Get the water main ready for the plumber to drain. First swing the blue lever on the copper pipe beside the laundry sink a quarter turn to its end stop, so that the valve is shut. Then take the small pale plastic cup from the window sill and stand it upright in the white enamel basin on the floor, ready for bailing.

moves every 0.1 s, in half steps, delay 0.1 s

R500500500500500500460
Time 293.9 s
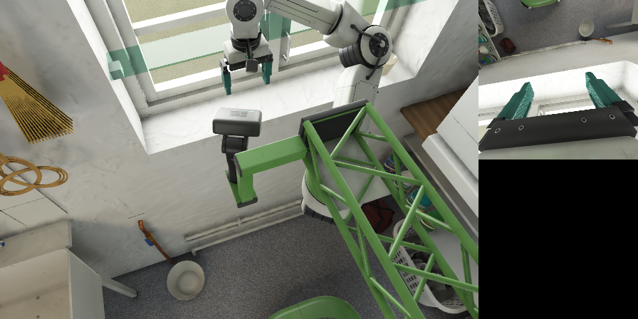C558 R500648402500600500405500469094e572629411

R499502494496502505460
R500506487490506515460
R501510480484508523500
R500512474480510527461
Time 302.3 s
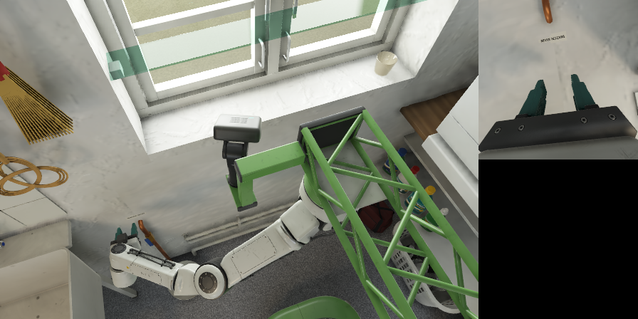C558 R380791360473550582405500468046e475728300

R500550500e498544509
R500544500e499540504
R501540498e500540500
R501538498e501538498
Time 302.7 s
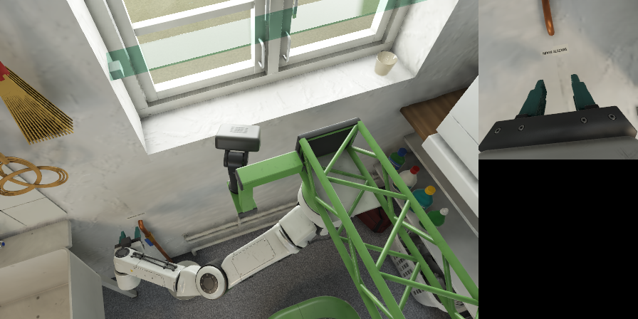C558 R380802360473550582405500468046e474737301

R502536501e500538497
R500538500e498538499
R500540500e499540502
R500538500e499540502
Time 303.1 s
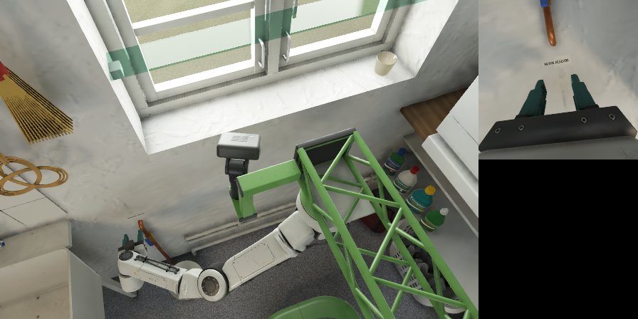C558 R380810360473550582405500468046e475746301

R500536500e500540500
R500538500e501540498
R500538500e500540497
R500540500e500542500
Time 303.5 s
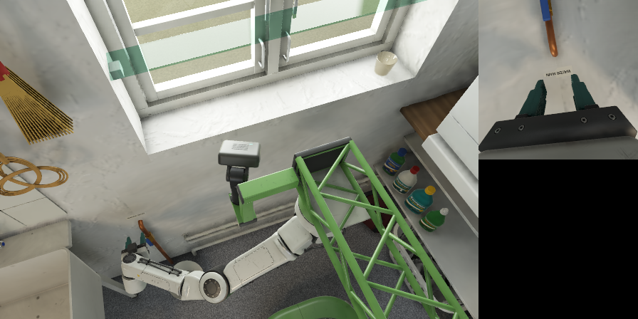C558 R380819360473550582405500468046e475754301

R500540500e500540500
R502542501e499540502
R501540498e500540500
R500538500e500540500
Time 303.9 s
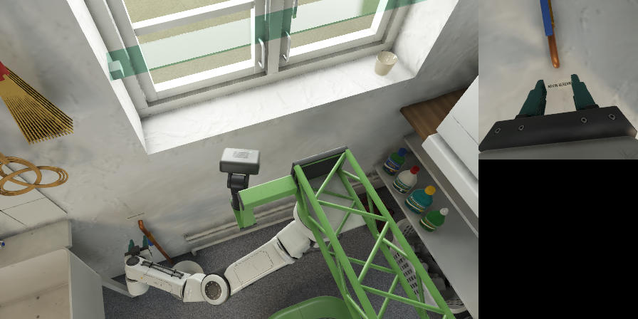C558 R380828360473550582405500468046e474763301

R500538500e500540500
R500538500e500540500
R500538500e500540500
R500538500e500540500
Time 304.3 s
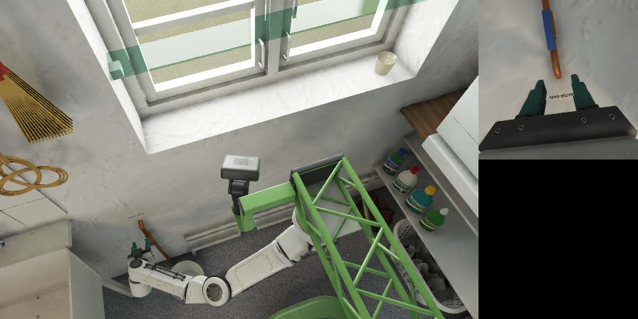C558 R380837360473550582405500468046e475772301

R500538500e500538500
R500538500e498538499
R500538500e500540497
R501540498e501542498
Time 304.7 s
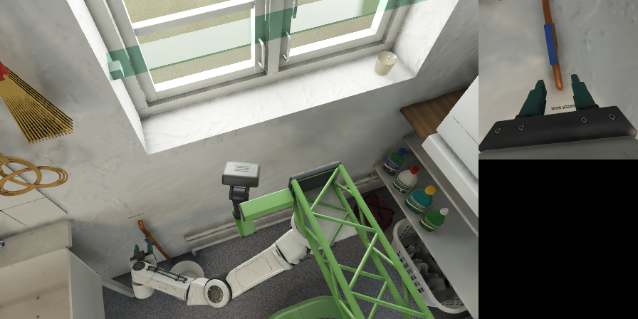C558 R380845360473550582405500468046e474780301

R501538498e500540500
R500538500e500538500
R500536500e500538497
R500530500e501538493
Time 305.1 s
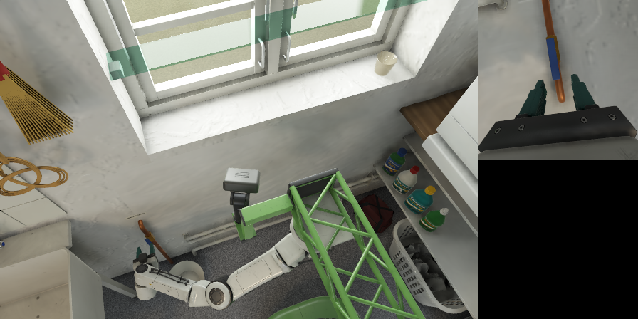C558 R380854360473550582405500468046e475789301

R500522500e502532491
R500514500e501520496
R500506500e500508500
hold
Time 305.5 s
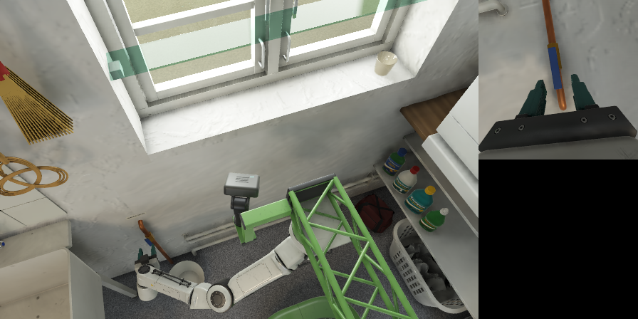C558 R380858360473550582405500468046e475796299

hold
hold
R499506520
R495512540
R492516550
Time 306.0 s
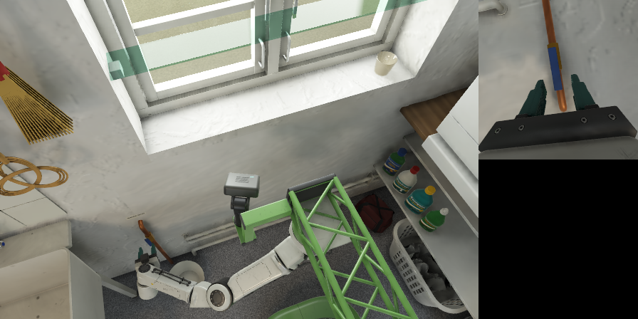C558 R380859363473550582405500468046e475796300

R489514545
R489510538
R491506529
R496502515
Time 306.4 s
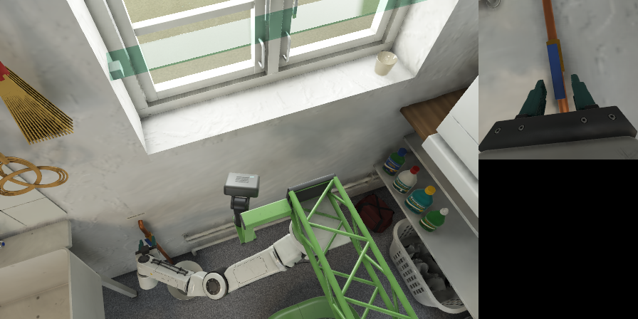C558 R378862372473550582405500469046e471796309

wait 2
R500500500500500500460
R500500500500500500460
R500500500500500500460
hold
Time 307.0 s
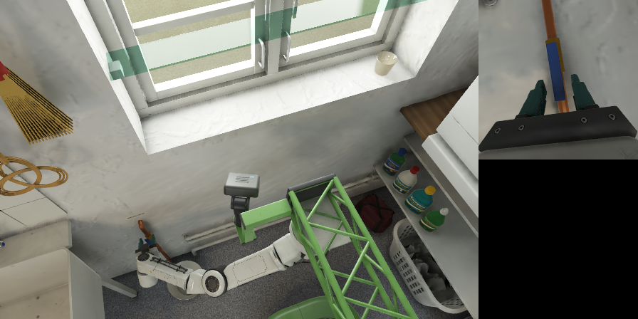C558 R378862373473550582405500468046e470796311

hold
R500500500500500500460
hold
hold
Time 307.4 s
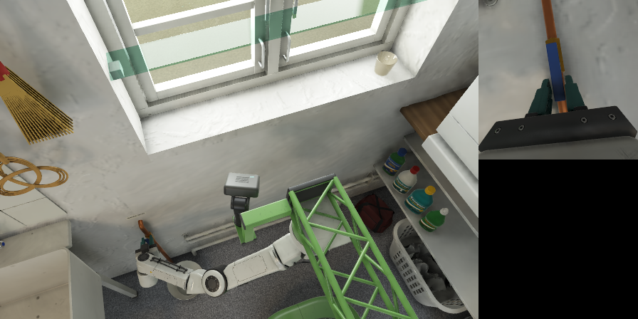C558 R378862373473550582405500468022e470796312

hold
hold
R502500501499500502500
R505500504495500509500
R509500505492500519500
